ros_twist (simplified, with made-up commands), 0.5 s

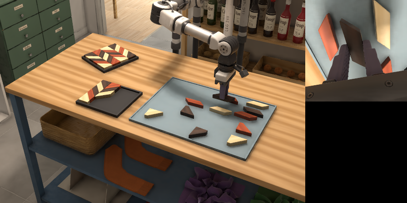R 692 368 68, 0 0 -100, 100 0 0, 23. Base. Camera 2057 846 1009, -71 -43 -56, -51 86 -2

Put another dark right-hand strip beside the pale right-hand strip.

twist: {linear: {x: 0.098, y: -0.204, z: 0.019}, angular: {x: -0.02, y: -0.06, z: -1.01}}
gripper: {position: 0.013}
cmd_vel: {linear: {x: 0.000, y: 0.000}, angular: {z: 0.000}}
